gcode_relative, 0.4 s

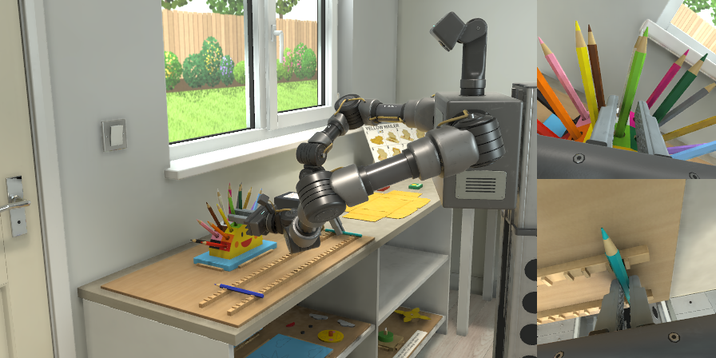R 420 -270 30, -46 19 -87, -38 -92 0, 9. L 714 6 151, 92 -38 0, -37 -88 29, 22. Base. Camera 284 1664 614, 19 -96 -20, -98 -19 -2

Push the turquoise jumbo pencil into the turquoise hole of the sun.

T1 G91 G1 X0.2 Y-0.2 Z1.4 A0.0 B0.0 C0.0 S0.0
T2 G91 G1 X-3.4 Y1.6 Z0.4
